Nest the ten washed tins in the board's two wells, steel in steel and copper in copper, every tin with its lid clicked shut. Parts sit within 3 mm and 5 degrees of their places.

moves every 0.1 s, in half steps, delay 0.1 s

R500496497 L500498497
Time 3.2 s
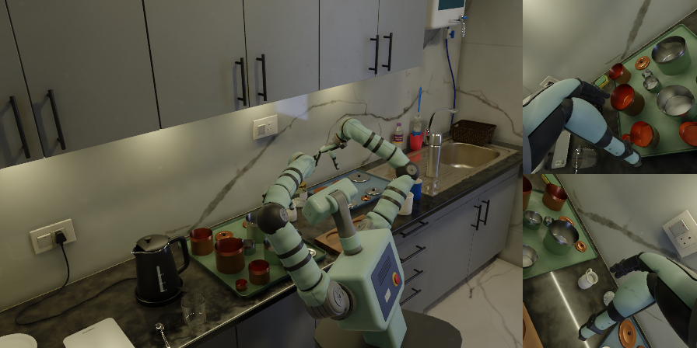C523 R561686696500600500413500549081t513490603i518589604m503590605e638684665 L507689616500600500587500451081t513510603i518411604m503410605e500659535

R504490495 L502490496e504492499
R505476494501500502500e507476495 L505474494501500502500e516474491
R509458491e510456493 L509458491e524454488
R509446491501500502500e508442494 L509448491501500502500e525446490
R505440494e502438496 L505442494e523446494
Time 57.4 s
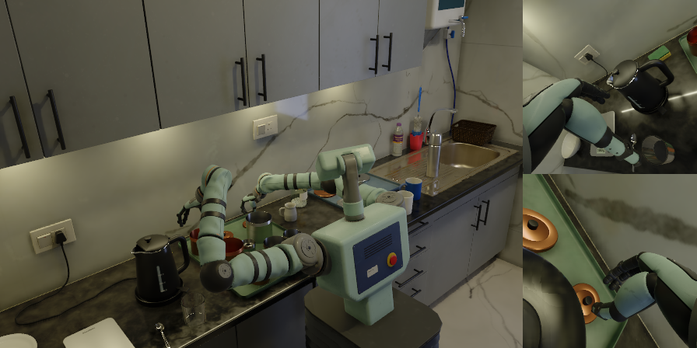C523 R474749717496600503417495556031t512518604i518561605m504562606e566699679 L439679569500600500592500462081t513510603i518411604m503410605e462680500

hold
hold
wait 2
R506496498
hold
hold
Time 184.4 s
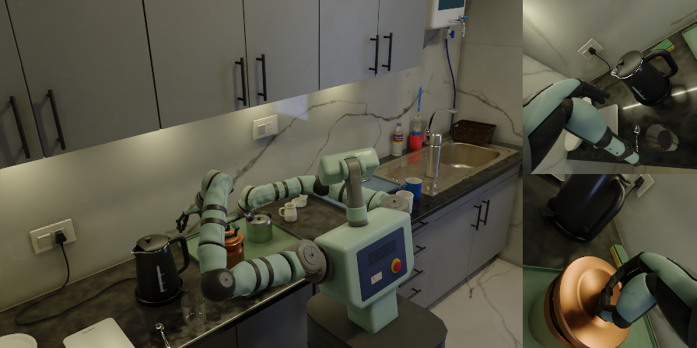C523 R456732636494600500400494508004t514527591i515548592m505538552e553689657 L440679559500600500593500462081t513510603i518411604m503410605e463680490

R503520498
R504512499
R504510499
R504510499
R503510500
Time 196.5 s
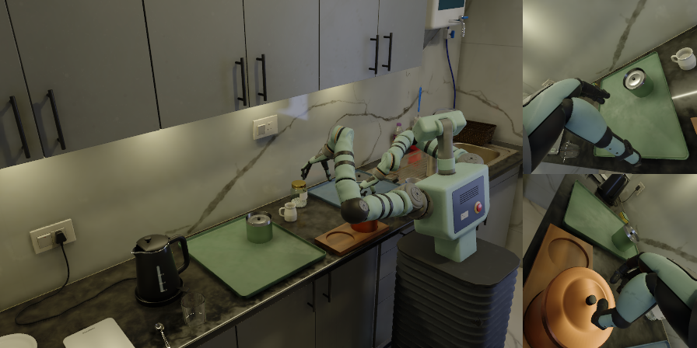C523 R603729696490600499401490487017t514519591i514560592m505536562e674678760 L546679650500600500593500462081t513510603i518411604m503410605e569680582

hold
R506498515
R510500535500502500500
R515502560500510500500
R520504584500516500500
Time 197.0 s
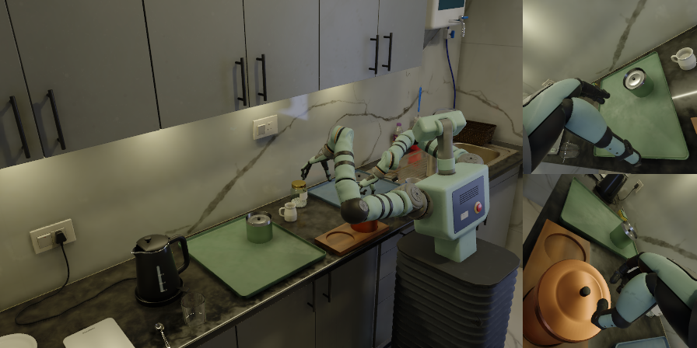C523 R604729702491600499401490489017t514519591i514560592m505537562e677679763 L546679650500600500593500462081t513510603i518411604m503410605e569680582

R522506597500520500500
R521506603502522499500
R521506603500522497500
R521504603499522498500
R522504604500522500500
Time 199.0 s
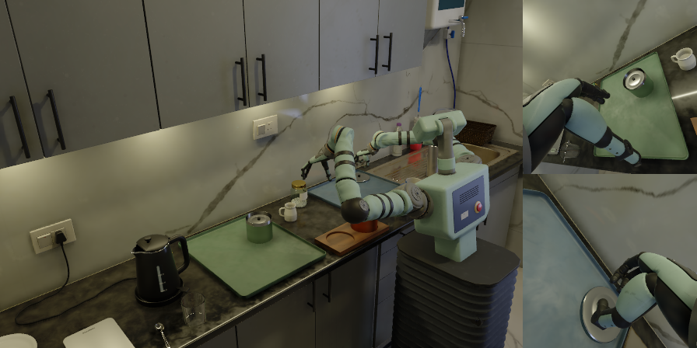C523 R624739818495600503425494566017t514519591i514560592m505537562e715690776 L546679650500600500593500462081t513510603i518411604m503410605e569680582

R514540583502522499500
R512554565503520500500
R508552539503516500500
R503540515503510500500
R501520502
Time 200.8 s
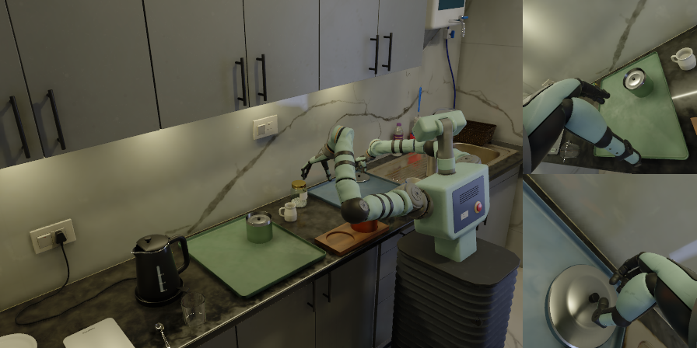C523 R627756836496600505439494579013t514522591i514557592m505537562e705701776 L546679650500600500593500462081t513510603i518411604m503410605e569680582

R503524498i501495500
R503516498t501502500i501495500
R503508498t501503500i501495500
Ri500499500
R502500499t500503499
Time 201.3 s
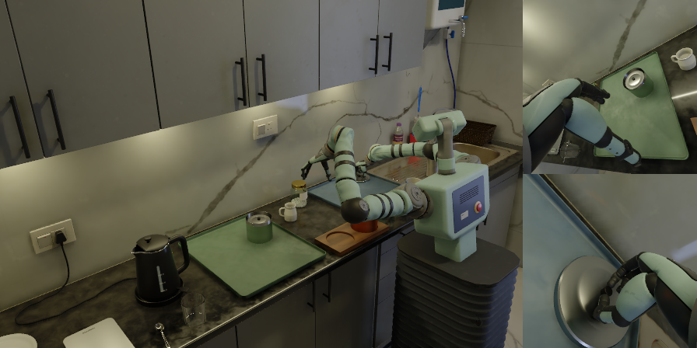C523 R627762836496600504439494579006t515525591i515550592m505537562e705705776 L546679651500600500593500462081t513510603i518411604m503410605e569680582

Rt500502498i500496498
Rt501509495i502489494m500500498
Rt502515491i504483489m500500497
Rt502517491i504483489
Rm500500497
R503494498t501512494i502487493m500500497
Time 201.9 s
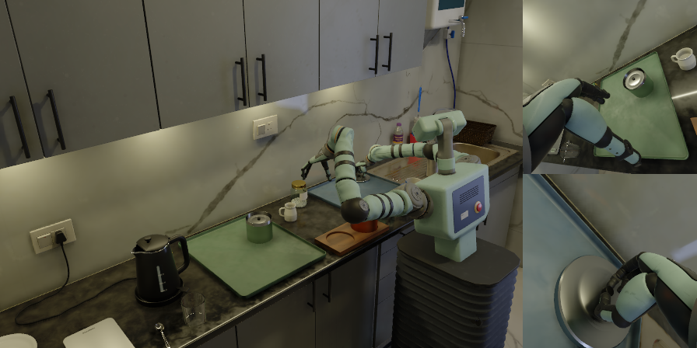C523 R627763836496600504439494579003t515527590i515549592m505537560e704705776 L546679650500600500593500462081t513510603i518411604m503410605e569680582

R503482498t501508496i502491495
R502462499m500500497
R500436497e501466502
R498414494i501490494m500500498e497456502
R494400495t501511494i501489493m500500498e492456499
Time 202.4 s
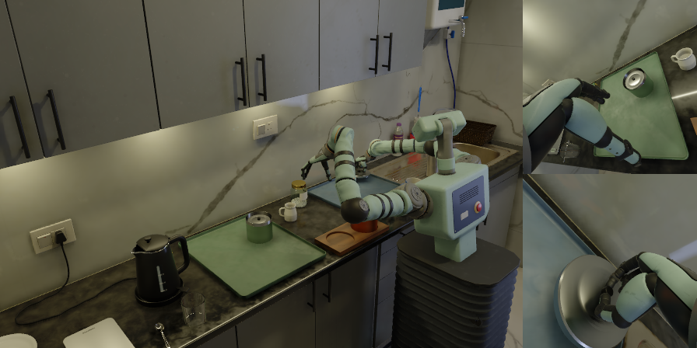C523 R627753836496600505439494579003t514527590i516548592m506537555e705700776 L546679651500600500593500462081t513510603i518411604m503410605e569680582

R491396494499500498500t502513493i502487491m500500498e482456495
R489400495t502515492i500486490m500501498
R488408494t503516491i499484489
R488430494t503518490i503483488
R492452496
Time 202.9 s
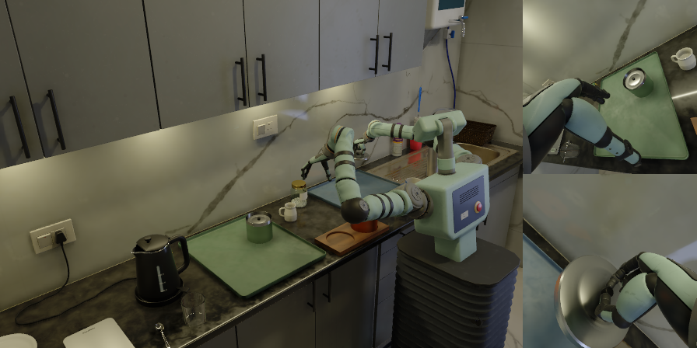C523 R624727835497600504439495579004t514527590i516548592m506538553e703688775 L546679650500600500593500462081t513510603i518411604m503410605e569680582

R498474497
Ri504483487
hold
hold
hold
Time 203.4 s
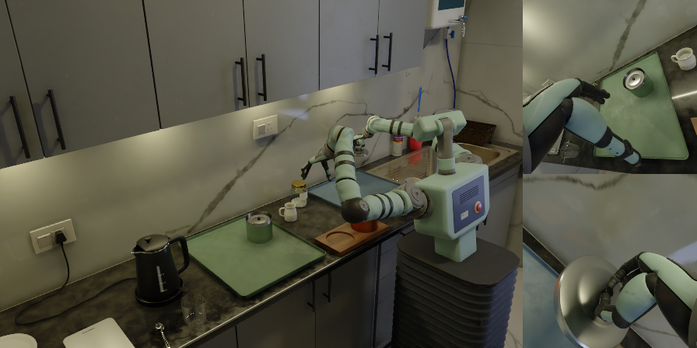C523 R623723834497600504439495579004t514527591i515548592m506538553e701686774 L546679651500600500593500462081t513510603i518411604m503410605e569680582

hold
B500503500
B499508500
B497514500
B497520500
B496525500
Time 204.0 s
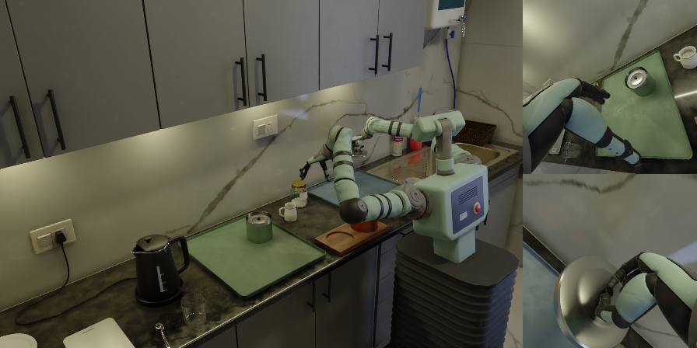C523 R620723832497600504439495579004t514527591i515548592m506538553e699686771 L543679648499600500593500462081t513510603i518411604m503410605e567680579

B495530500
B494536500
B494541500
B493545500
B492550500
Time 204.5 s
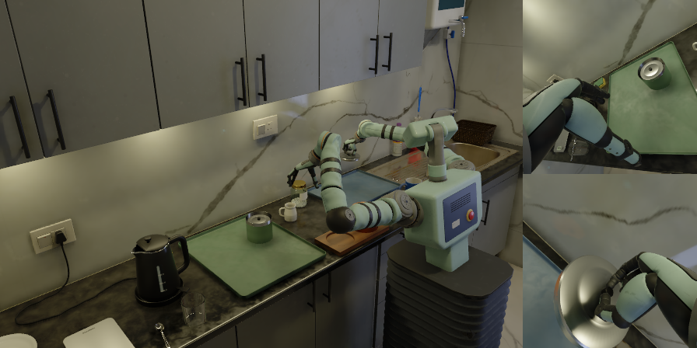C523 R607723817497600504439495579004t514527591i515548592m506538553e686686758 L530679633500600500593500462081t513510603i518411604m503410605e554680566

B491554500
B491557501
B491561501
B490564500
B489566500
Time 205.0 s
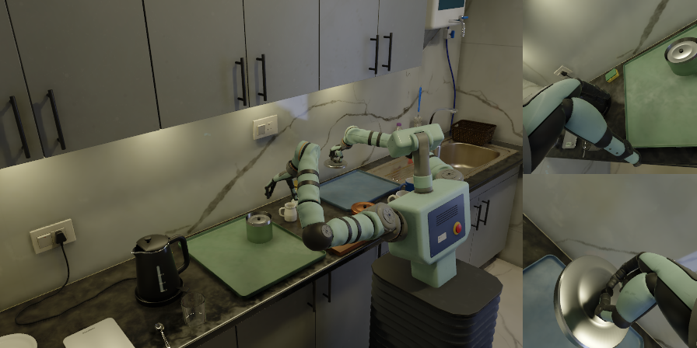C523 R584723793497600504439495579004t514527591i515548592m506538553e665686736 L508679609500600500593500462081t513510603i518411604m503410605e533680543

B489568500
B489569500
B489570500
B489571500
B489571501
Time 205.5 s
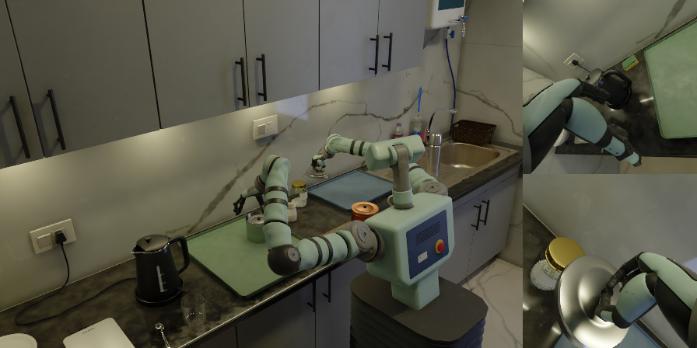C523 R558723765497600504439495579004t514527591i515548592m506538553e639686707 L481679581500600500593500462081t513510603i518411604m503410605e507680515

B489571501
B489570500
B489568500
B489567500
B490565500
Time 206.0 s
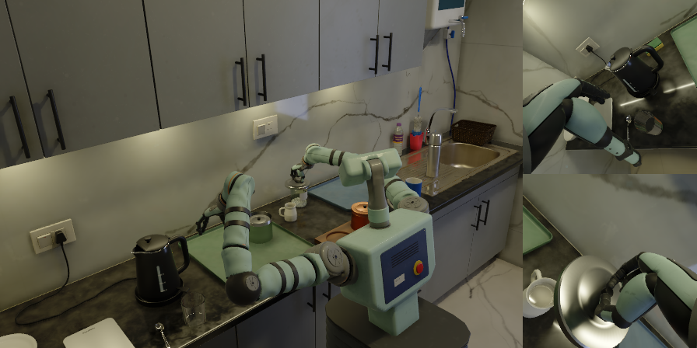C523 R530723735497600504438495579004t514527591i515548592m506538553e611686678 L454679551500600500593500463081t513510603i518411604m503410605e480680486

B490562500
B490559500
B491555500
B492552500
B493547500
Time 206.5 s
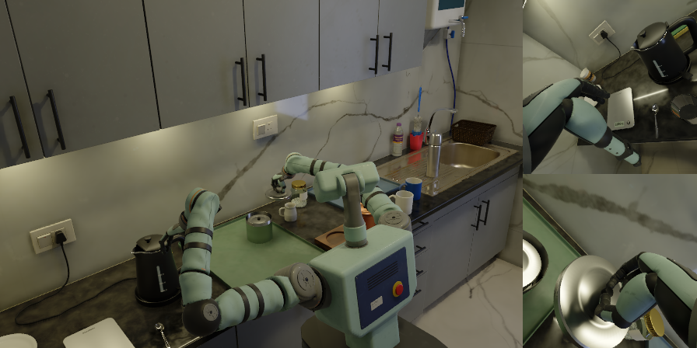C523 R507722711497600504438495579004t514527591i515548592m506538553e588686653 L431679527500600500593500463081t513510603i518411604m503410605e457680461

B493543500
B494538501
B495533500
B496528500
B496522500
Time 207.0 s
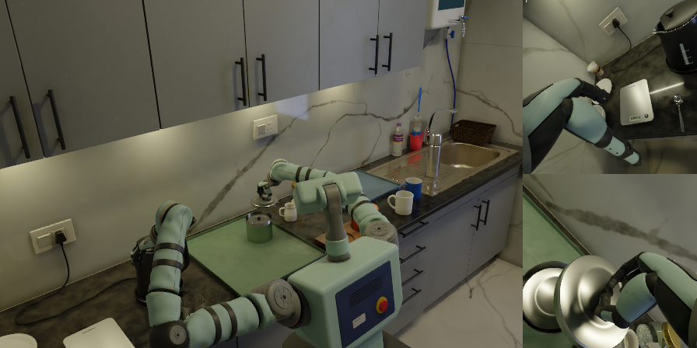C523 R492722695497600504438495579004t514527591i515548592m506538553e572686636 L416679511500600500593500463081t513510603i518411604m503410605e441680444

B497516500
B498511500
B499506500
hold
hold
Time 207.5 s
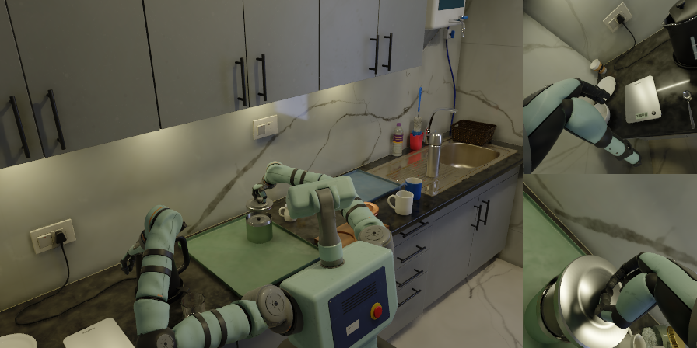C523 R488723690497600504438495579004t514527591i515548592m506538553e567686630 L411679506500600500593500463081t513510603i518411604m503410605e435679437

R500510500
R494522499
R494526499
R499526498501502502500
R502516499
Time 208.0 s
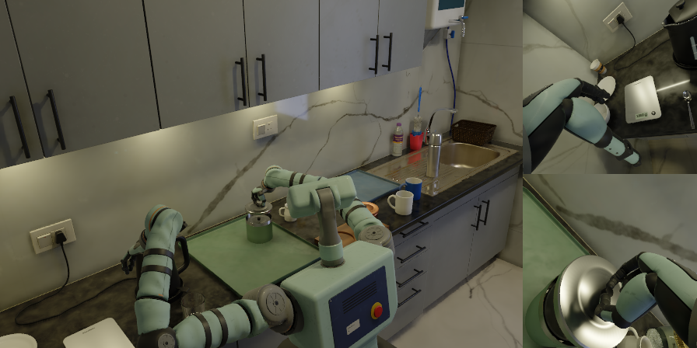C523 R487728690497600504438495579004t514527591i515548592m506538553e565688630 L412679506500600500593500463081t513510603i518411604m503410605e435680437

R503502498
hold
hold
hold
hold
R500508497
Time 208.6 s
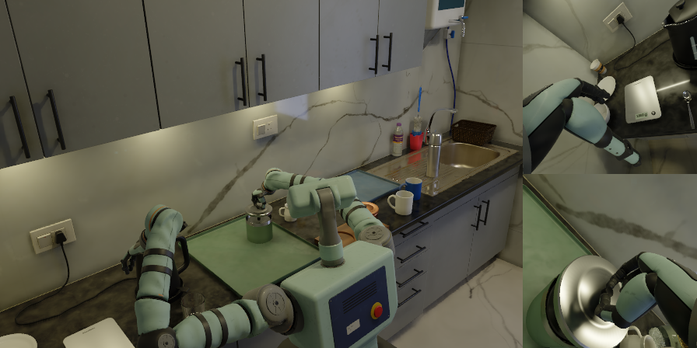C523 R487730690497600505439494579004t514526591i515548592m506538553e566689630 L412679506500600500593500463081t513510603i518411604m503410605e435680437

R500522497
R500528497
R502526499
R502520499
R503514498
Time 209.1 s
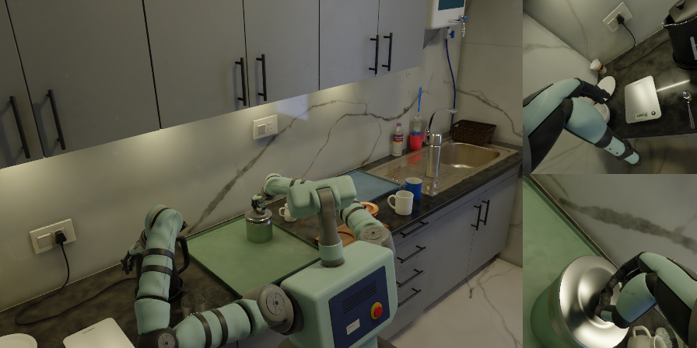C523 R486736690497600505439494579004t514526591i515548592m506538553e566692631 L412679506500600500593500463081t513510603i518411604m503410605e435680437

R503510498
R503508498
R503510498
R503510498
R502514499
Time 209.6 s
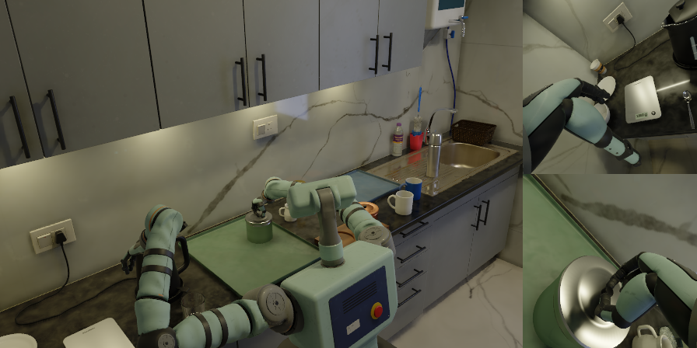C523 R486739690496600505439494579004t514527590i515548592m506538553e566694631 L412679506500600500593500463081t513510603i518411604m503410605e435680437

R502518499
R502518499
hold
R502516499
hold
R502514499
R502506499
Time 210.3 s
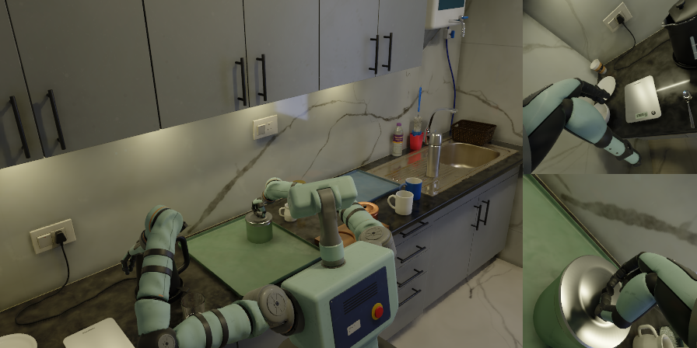C523 R486740690496600505439494579004t514527590i515549591m506538553e565695631 L412679505500600500593500463081t513510603i518411604m503410605e435680437

R502498499
R502494499
R502488499
R506476498
R515462494500502500500
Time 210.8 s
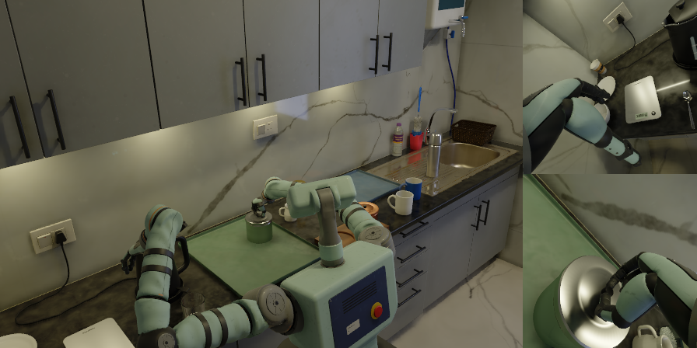C523 R486740690497600504439495579004t515527590i515548592m506538553e566694631 L412679506500600500593500463081t513510603i518411604m503410605e435680437

R536452489500506500500
R560454485500510500500e552464505
R584458480498514501500
R599468477498516501500
R606480477499518498500
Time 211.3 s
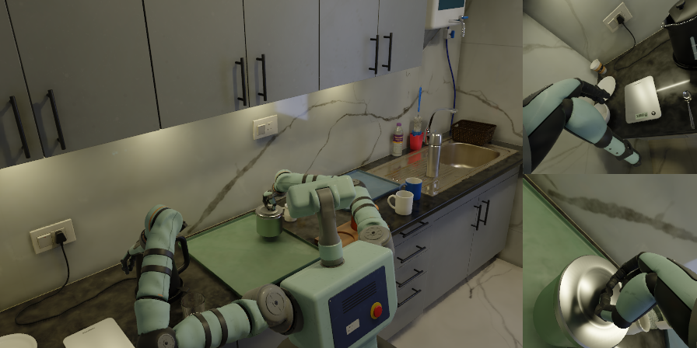C523 R501730687497600505446494584004t515527591i515548592m506538553e580686632 L412679506500600500593500463081t513510603i518411604m503410605e435680437

R609488477499518498500
R609488477497518500500
R608488476497518500500
R608488476497518500500t502518488
R608488476499518498500
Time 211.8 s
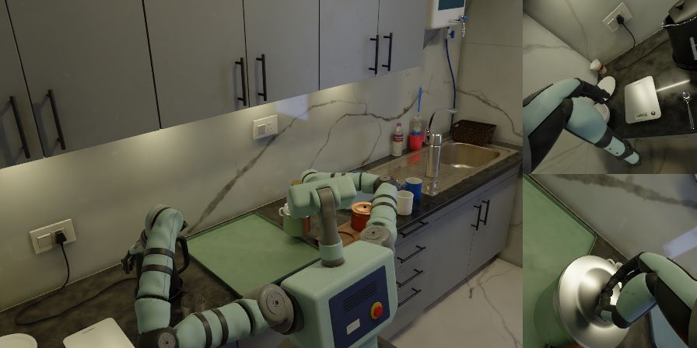C523 R530728682497600505461494592004t515527591i515548592m506538553e607681627 L412679506500600500593500463081t513510603i518411604m503410605e435680437

R608488476499518498500
R608488476497518500500
R606490477497518500500
R602494478499516498500
R588502480499514498500
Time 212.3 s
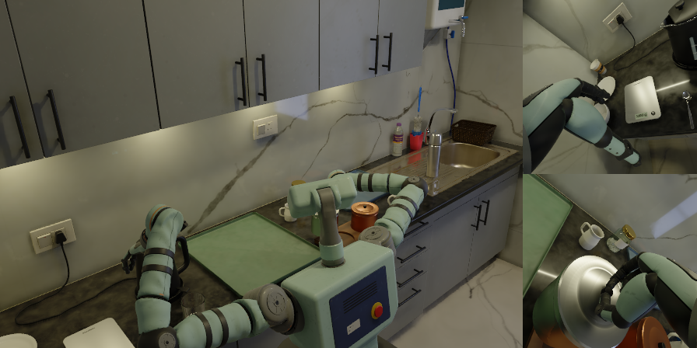C523 R560727676498600505478495597003t515527591i515548592m506538553e628678613 L412679506500600500593500463081t513510603i518411604m503410605e435680437

R571508482499512498500
R546512489500510500500
R523514494500506500500
R509508496
hold
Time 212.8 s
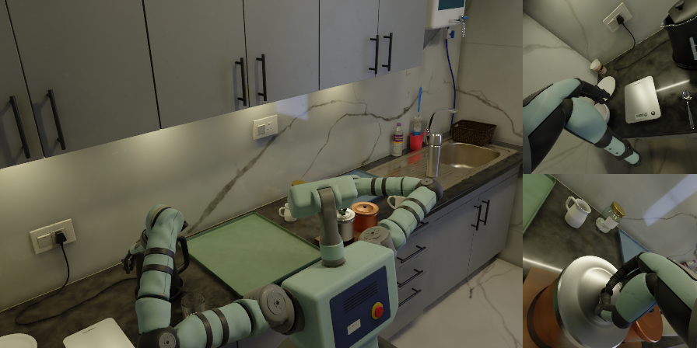C523 R574732673499600505486495599003t515527591i515548592m506538553e637677604 L412679506500600500593500463081t513510603i518411604m503410605e435680437

hold
R499490496500502500500
hold
R500492497
hold
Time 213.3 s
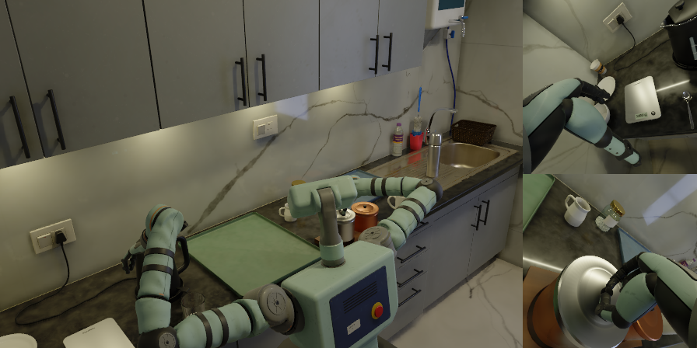C523 R574732673499600505487495599003t515527591i515548592m506538553e637677604 L412679506500600500593500463081t513510603i518411604m503410605e435680437

hold
hold
hold
R498500494
R498508494
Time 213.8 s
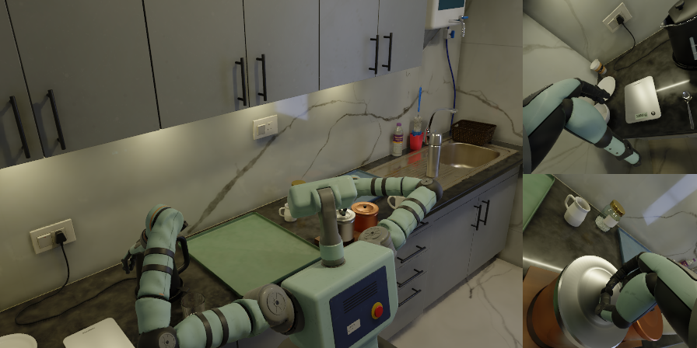C523 R574732673499600505487495599003t515527591i515548592m506538553e637677604 L412679506500600500593500463081t513510603i518411604m503410605e435680437

R499512496502500499500
R499512496
R499510496
R500508497
R500504497
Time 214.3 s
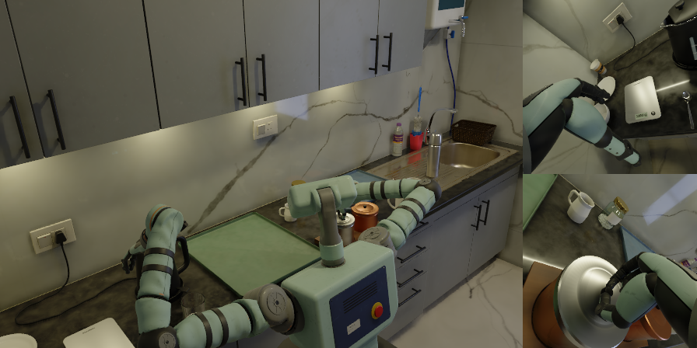C523 R573737673500600506487494599003t515527591i515548592m506538553e637677605 L412679506500600500593500463081t513510603i518411604m503410605e435680437

R500500497
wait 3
R500502497t501510495i502490494
R500500497t500501500i500499500
Rt500499500i500501500
R500498497t500498500i500502500
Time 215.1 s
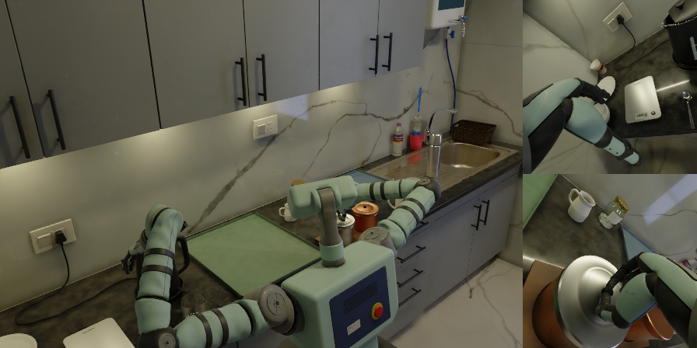C523 R573738673500600506487494599004t515527591i515549592m506538553e636678606 L412679506500600500593500463081t513510603i518411604m503410605e435680437

Rt500497500i500502500
R502492499t500497500i500503500
R502486499t500493500i499510499m500499503
R502482496m500500505
R502476496m500500506
R502470499i499502500m500500505
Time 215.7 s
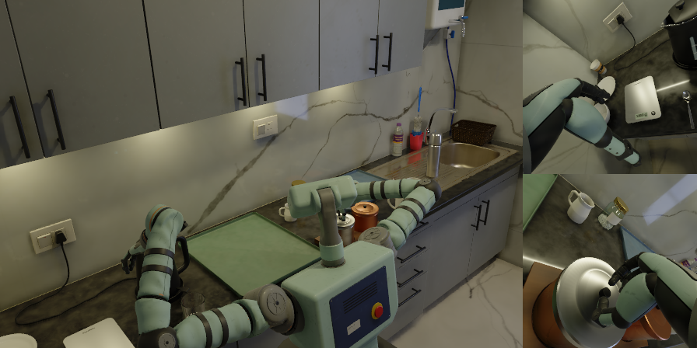C523 R573736673500600506487494599015t514520590i514558592m506537555e637677605 L412679506500600500593500463081t513510603i518411604m503410605e435680437

R500466500m500499504
R502466499t500501500m500499503
R500478497
hold
Rm500500501
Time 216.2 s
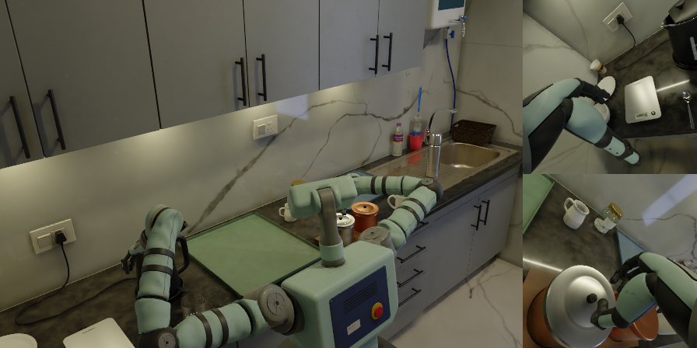C523 R573729673500600506487494599017t514519590i514560592m506536561e637676604 L412679506500600500593500463081t513510603i518411604m503410605e435680437

hold
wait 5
R501482492
R502466482
R503454456
R505450431
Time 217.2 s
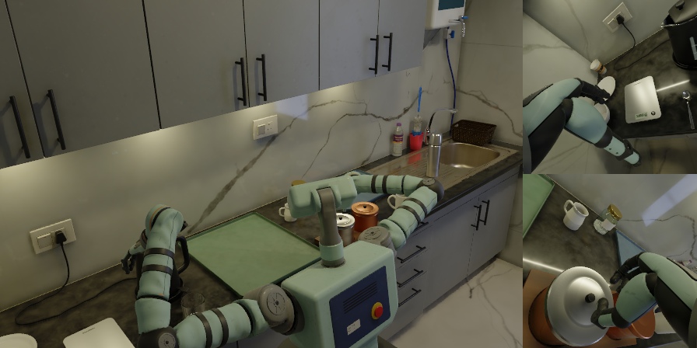C523 R573726671500600506487494599016t514519590i514560592m505536562e638676603 L412679506500600500593500463081t513510603i518411604m503410605e435680437

R508456414e531500457
R508466411
R507476429
R504486453
R501492477
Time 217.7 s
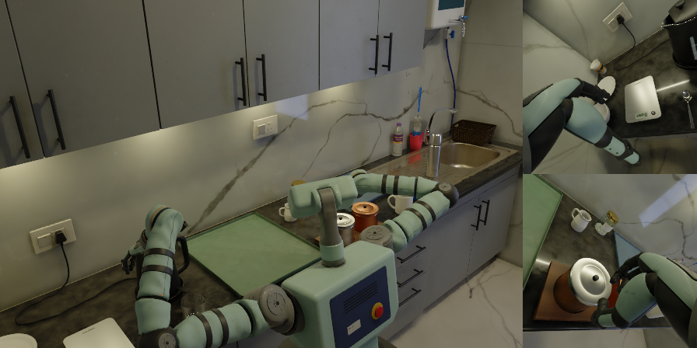C523 R575716650500600507487493599016t514519590i514560592m505536562e646675591 L412679506500600500593500463081t513510603i518411604m503410605e435679437

hold
hold
hold
hold
hold
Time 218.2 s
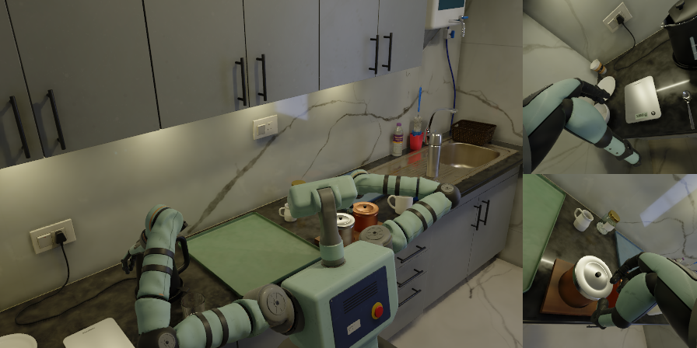C523 R575715648500600506487494599016t514519590i514560592m505536562e646675590 L412679506500600500593500463081t513510603i518411604m503410605e435679437

hold
hold
hold
hold
hold
